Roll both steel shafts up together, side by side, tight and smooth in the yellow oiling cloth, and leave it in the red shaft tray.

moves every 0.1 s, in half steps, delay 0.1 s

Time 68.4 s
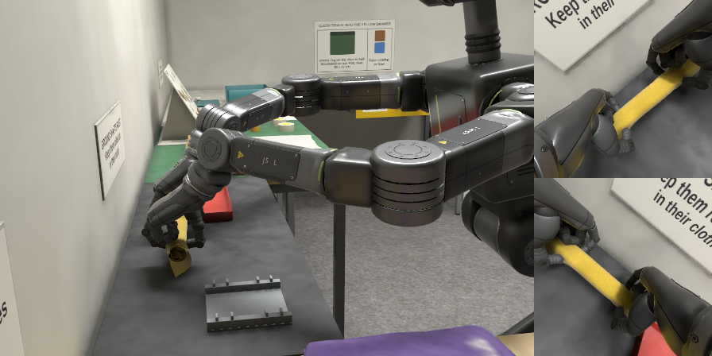C516 R452597516505599487406500467018t518523607i518568608m506545563r490543556l478542551e520543595 L456597483501599514600500492018t518476607i517431607m506455563r490457556l478458551e545552429

R498466536 L498468538
R496468552 L496472556
R494478574 L494478576e467486549
R493486588 L492484592e463488560
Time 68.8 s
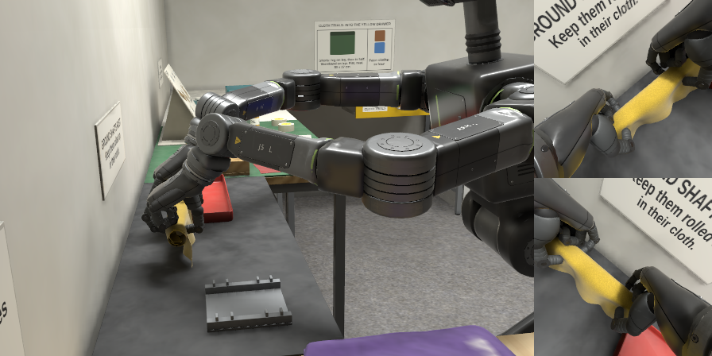C516 R451592523504599487406500467018t518523607i518568608m506545563r490543556l478542551e521540601 L455592490501599514600500492018t518476607i517431607m506455563r490457556l478458551e542550433

R492490598 L491488602e462490570
R491490602 L493492604e464494577
R493492602500498500500 L493494606e467496583
R493492602 L493492606e470496589
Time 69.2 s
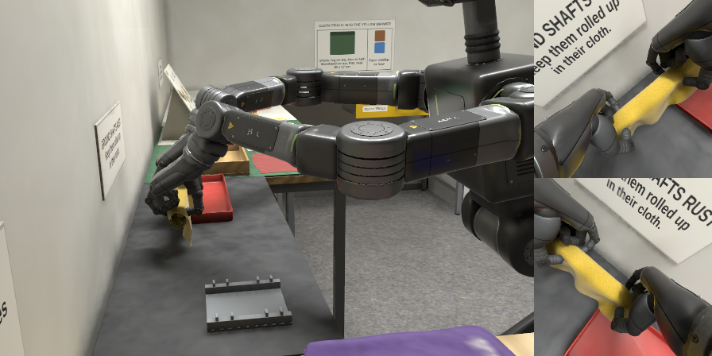C516 R449590542505599487406500467018t518523607i518568608m506545563r490543556l478542551e524540615 L453590509502599514600500492018t518476607i517431607m506455563r490457556l478458551e535548446

R491492602 L493492606e474494594
R491494602500498500500 L493492604e477494598
R492496598 L491496602e483496601
R492496594 L492496596e489496601
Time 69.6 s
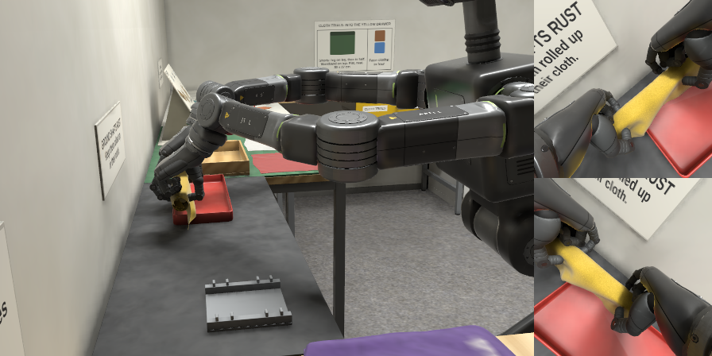C516 R446589563505599487406500467018t518523607i518568608m506545563r490543556l478542551e529541627 L451590530502599514600499492018t518476607i517431607m506455563r490457556l478458551e530547464

R493502586 L495502588e496498598
R494504574 L496504578500500502500e502500593
R496508560 L495508562e505502581
R497510546 L497510548
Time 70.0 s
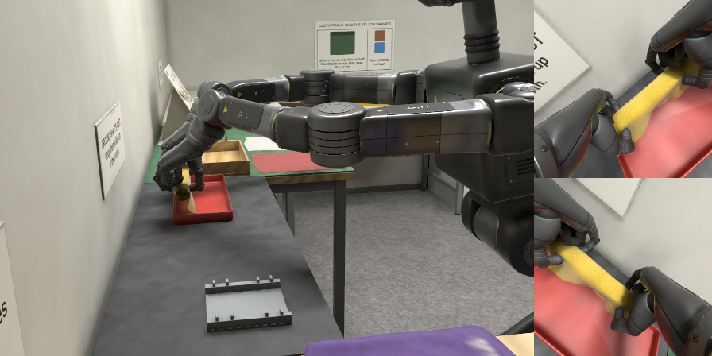C516 R444590582505599487406500466018t518523607i518568608m506545563r490543556l478542551e534543635 L449591549502599514600499492018t518476607i517431607m506455563r490457556l478458551e529546483

R499508528 L499508532
R501502514 L502504520
hold
hold
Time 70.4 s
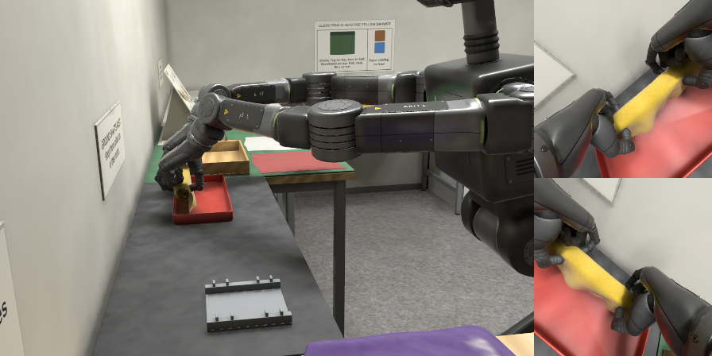C516 R443593590505599487406500466018t518523607i518568608m506545563r490543556l478542551e536544637 L448593557501599513600500492018t518476607i517431607m506455563r490457556l478458551e530547493

hold
hold
hold
hold
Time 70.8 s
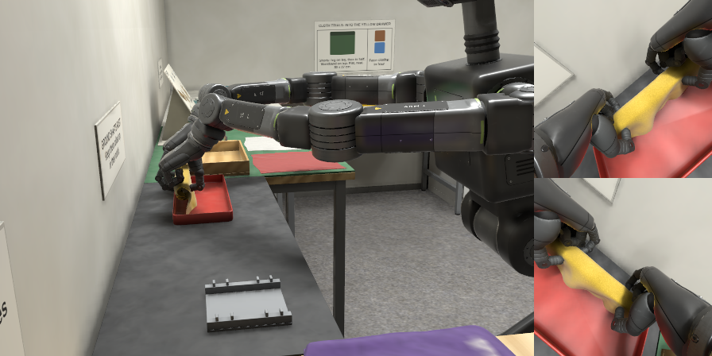C516 R443593590505599487406500466018t518523607i518568608m506545563r490543556l478542551e536544637 L448593557501599514600500492018t518476607i517431607m506455563r490457556l478458551e530547493

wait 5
R511504493 L510502499
R519514492 L518510498
R525522493 L526520499
R527524493 L528522499
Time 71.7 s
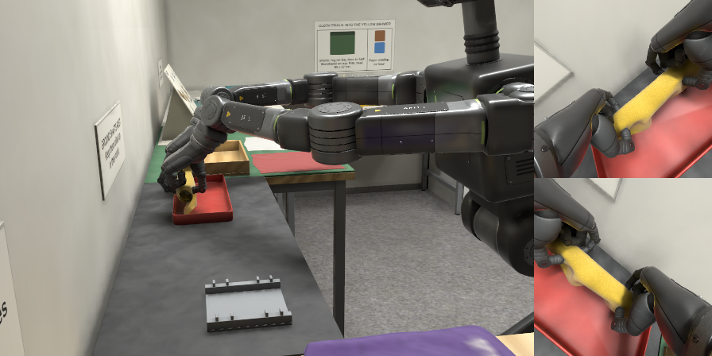C516 R445595590505599487406500467018t518523607i518567608m506545563r490543556l478542551e537545639 L450595557501599514600500492018t518476607i517431608m506455563r490457556l478458551e530548492

R527522495 L528522499
R526520497 L528520501
R526518497 L526518501
R525516497 L524514503
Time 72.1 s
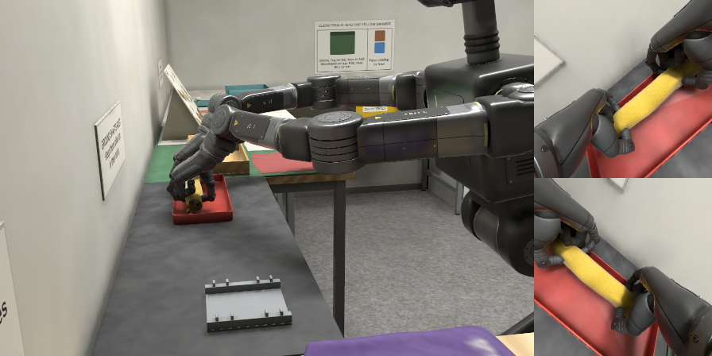C516 R450600590505599487406500466018t518523607i518567608m506545563r490543556l478542551e539547642 L455600558501599514600500492018t518476607i517431608m506455563r490457556l478458551e529551487

R523510496 L522510500
R519508496 L520508500
R515506496 L514506499
R511506495 L510504499
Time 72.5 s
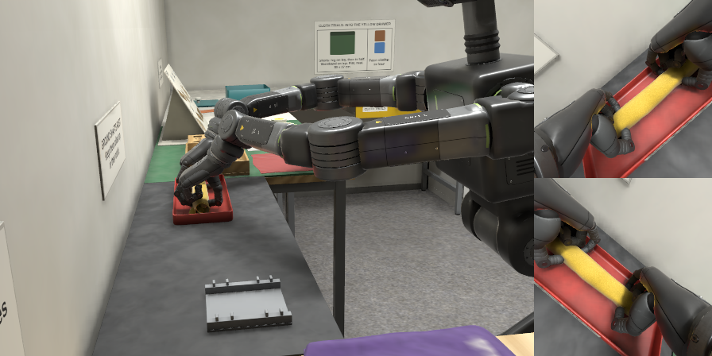C516 R454603591505599487406500466018t518523607i518567608m506545563r490543556l478542551e542548645 L458603558501599514600500492018t518476607i517431608m506455563r490457556l478458551e529553484

L506502499
R505502494 L506502499500500500500
Rt499508497i501491496m500499503r500499502l500499501 L504500498t499492497i501507497m500501503r500501502l500501501
Rt498500499i500502498m500498507r500498506l500499503 Lt498501500i500499499m500502507r500502506l501501503
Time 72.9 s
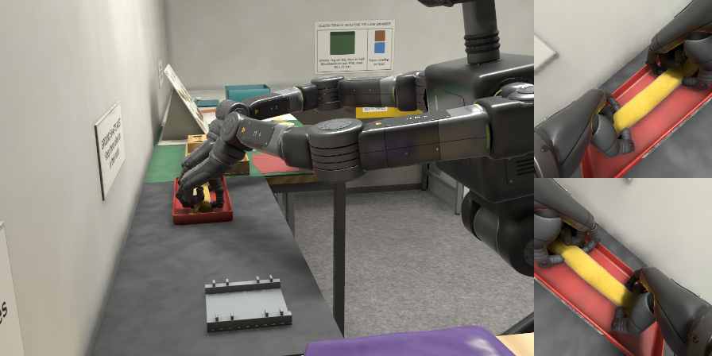C516 R454604591505599487406500467018t518523607i518567608m506545563r490543556l478542551e543548645 L459604558501599514600500493018t518476607i517431608m506455563r490457556l478458551e529554484

R503498494t498494499i499509499m500499507r500497506l501497506 Lt498507501i499493500m500500508l501503506
Rt498493500i499509499m500500507r500499507l501498507 Lt498508501i499492500m500501508r500501507l501502507
Rt499494500i499508500m500500507 Lt499507499i499493500m500500506
Ri499503500m500500506r500501503 Lt499504499i500497500m500500505r500501503l500500502
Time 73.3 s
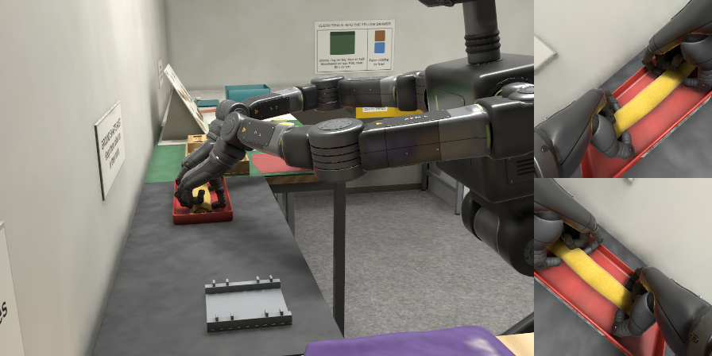C516 R454604590505599487406500466027t516517607i516577607m506543571r490540564l479538558e542548645 L459604558501599514600500492028t516483608i516424608m506457572r490459564l479461558e530554484

Ri500500501m500501505 Lt500500499l500500501
Rt501500500i500499500r500500501 Li500501500r500500501
hold
hold
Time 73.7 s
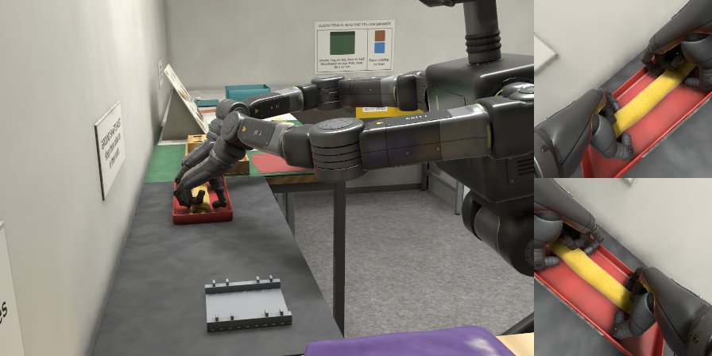C516 R454604590504599487406500466029t516516607i516578608m506544575r490540566l479539559e542548645 L459604558501599514600500492029t515484607i516422608m506456575r490460566l478461560e529554484

hold
Rt499500500
Lm499500502
Rt499497503i499503504 Lt500504503i499497503
R502502498t499496504i499504504m499500501 L502500498t500504504i499496504
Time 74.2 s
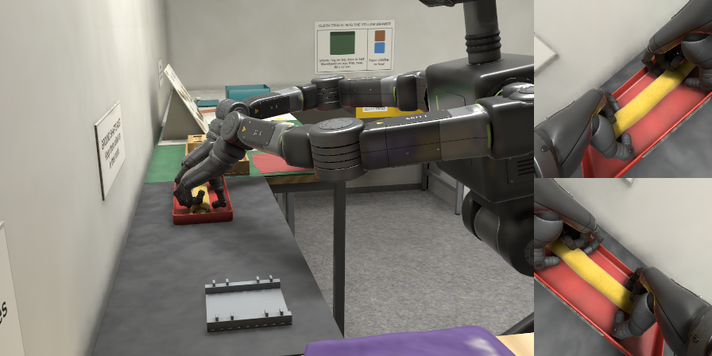C516 R454604590504599487406500466029t516516607i516578608m506544575r490540566l479539559e542548645 L459604558501599513600500492029t515484607i516422608m506456575r490460566l478461560e529554484

R502500498 L502498498m500500501
R502496498i500501501 L502496498
R502492500t500498502 L502492496
R502480498 L502480496t500502501
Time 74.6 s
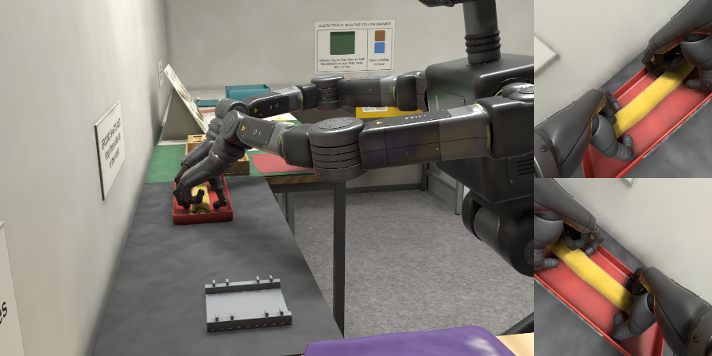C516 R454603590505599487406500466034t515513610i515581612m505544576r490540566l479539559e542548645 L459603558501599513600500492034t515487610i515419611m506457576r490460566l478461560e529553485

R502468498m501500499 L502466496m501500499e498478500
R502456498 L502456498t499500500
R504448500t500500499 L504450496m500500499
R510444503 L511446495
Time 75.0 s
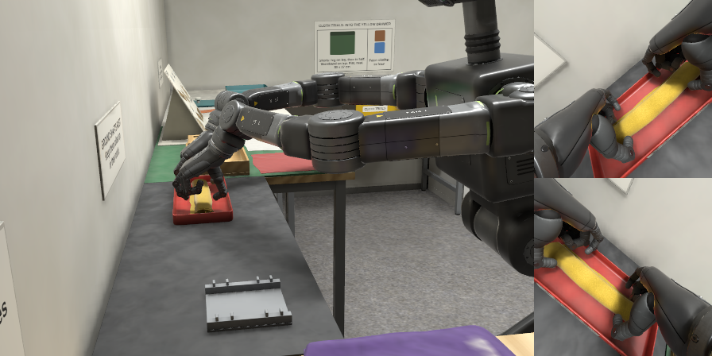C516 R454597590505599487406500466035t515512612i515581612m506544575r490540566l479539559e542546645 L459597558501599514600500492035t515488611i515419611m506456575r490460566l478461560e529550484

R517442510t500497504i500503505 L519442492t500503504i500497505
R530436521t500494510i500509513 L534436484t501507510i500492513
R541430531t501488512i500513512 L549430477t497513512i500487512e498464458
R550428538t500485508i500513506 L557426472t501516509i501487507e501460452
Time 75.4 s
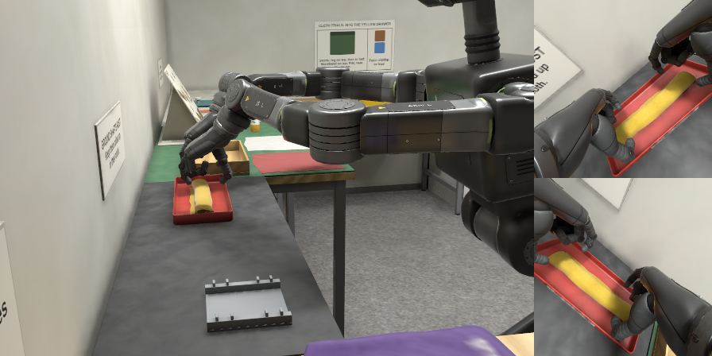C516 R458585594505599487406500466045t515507619i515590622m506544575r490540566l479539559e545542648 L463585556501599514600500492044t515493618i515411622m506457575r490460566l478461560e529545480

R552426538t502484503i500510501 L559428472t501516502i501486500e503462456
R550426538t501490500i500509499 L559428472e504464460
R547430535t499494499 L557430474500500498500e506466466
R539444528 L547442479e505474476
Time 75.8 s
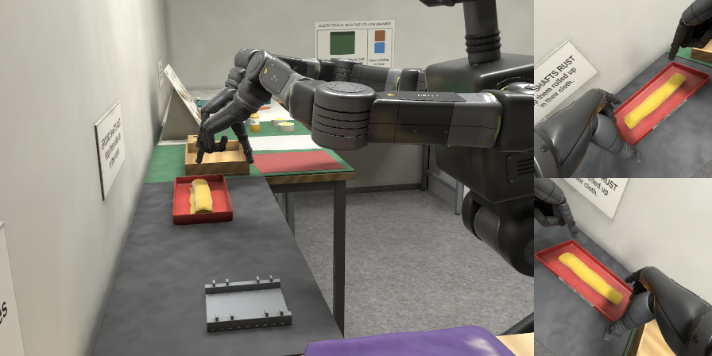C516 R468570602504599487406500466069t517489624i515604624m506544575r490540566l479539559e554538656 L475570551500599514600501492070t515511623i515395624m506457575r490460566l478461560e529537470

R528458519 L534460486t500501500e504480484
R515480508 L517480492
R506492503
L502498498
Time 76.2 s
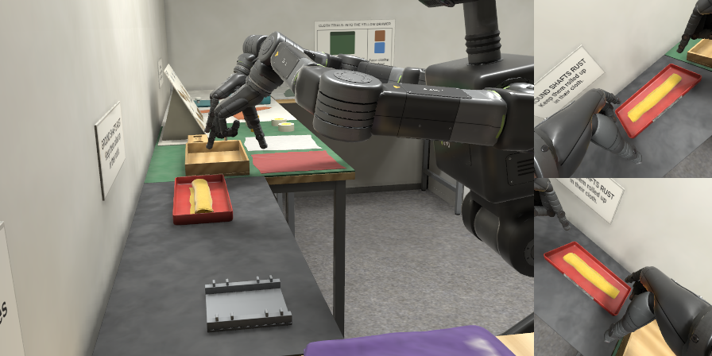C516 R473564605505599487406500466071t515488623i515604624m506544575r490540566l479539559e559536659 L481563549501599514600500492072t515512623i515394624m506457575r490460566l478461560e530532466

hold
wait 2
R502496496 L502498496
R501496494 L503498494
hold
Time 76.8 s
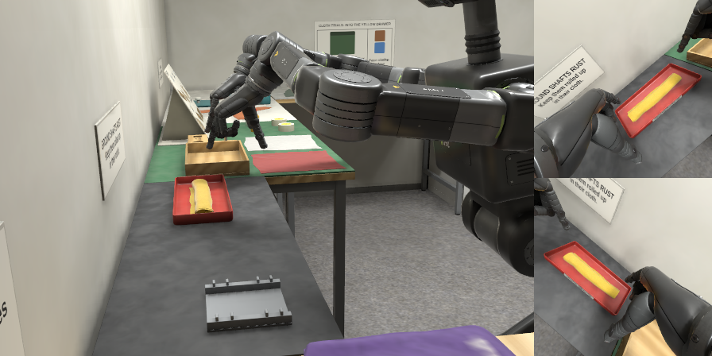C516 R473564606505599487406500466071t515488623i515604624m506544575r490540566l479539559e559536659 L481564548501599514600500492071t515512623i515394624m506457575r490460566l478461560e530532466

hold
hold
hold
hold
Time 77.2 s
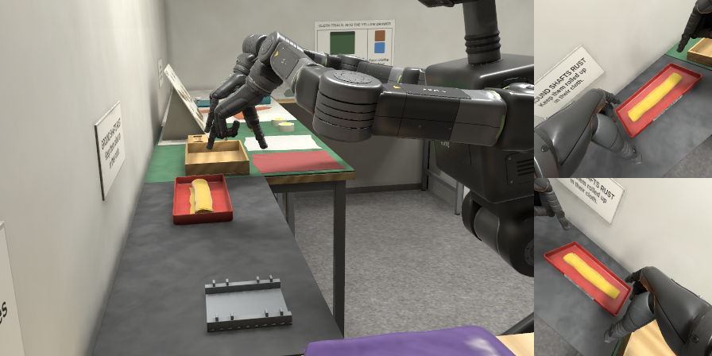C516 R473564605505599487406500466071t515488623i515604624m506544575r490540566l479539559e559536658 L481564548501599514600500492071t515512623i515394624m506457575r490460566l478461560e530532465

hold
hold
hold
hold
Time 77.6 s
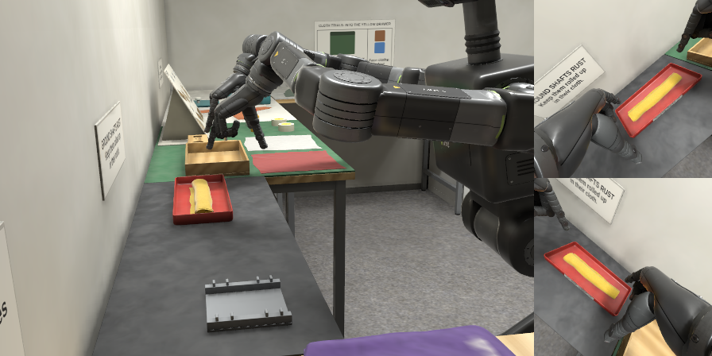C516 R473564605505599487406500466071t515488623i515604624m506544575r490540566l479539559e559536658 L481564548501599514600500492071t515512623i515394624m506457575r490460566l478461560e530532465

hold
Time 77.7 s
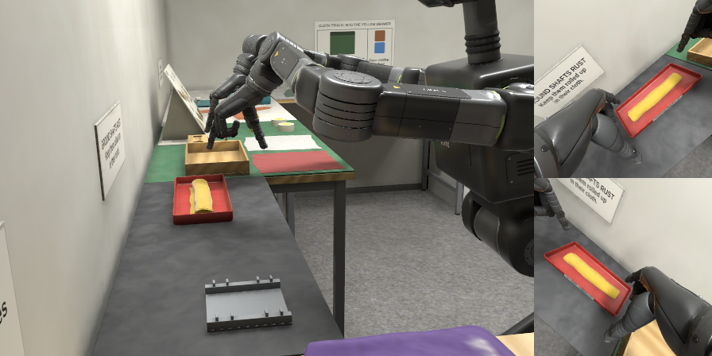C516 R473564605505599487406500466071t515488623i515604624m506544575r490540566l479539559e559536658 L481564548501599514600500492071t515512623i515394624m506457575r490460566l478461560e530532465

hold
hold
hold
hold
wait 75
done
